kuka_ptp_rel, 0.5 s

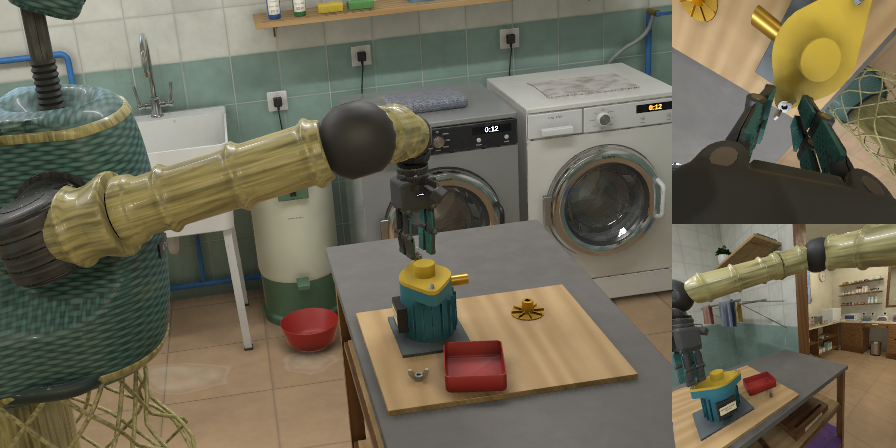R joints 105 6 72 94 105 73 148, 662 215 181, 0 0 -100, -90 -44 0, 32. Torso joints 734. Camera 630 -1586 934, -7 93 -36, 100 4 -9

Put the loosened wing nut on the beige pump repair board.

PTP_REL {A1 -0.31, A2 0.07, A3 -0.04, A4 0.01, A5 -0.20, A6 -0.04, A7 0.75}
GRIP(0.0)
SET_torso({t1 1.8})
